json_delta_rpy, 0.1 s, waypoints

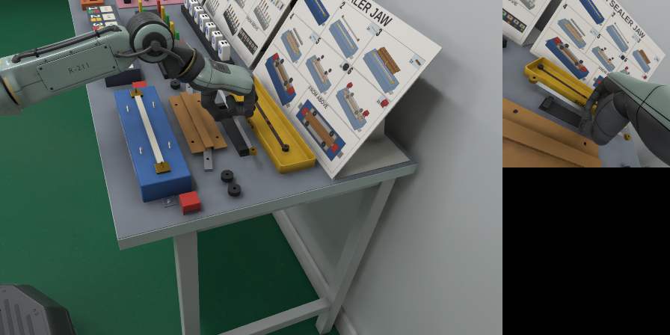R 746 -69 834, 17 -4 -98, 95 -24 18, 0, tips 22 47 127, 25 65 130, 8 53 83, -13 49 73. Base. Camera 375 -690 1361, 42 60 -68, 86 -51 7

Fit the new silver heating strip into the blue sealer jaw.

{"arm": {"position": {"x": -1.1, "y": 0.4, "z": 16.3}, "rotation": {"roll": 0.2, "pitch": 0.2, "yaw": -0.8}, "thumb": {"thumb_x": 0.4, "thumb_y": 0.9, "thumb_z": -0.9}, "index": {"index_x": 0.6, "index_y": -1.0, "index_z": -1.2}, "middle": {"middle_x": 0.0, "middle_y": -0.4, "middle_z": 0.6}, "ring": {"ring_x": 0.0, "ring_y": 0.1, "ring_z": 0.2}}, "base": {"forward": -1.1, "left": 0.0, "turn_left": 0.0}}
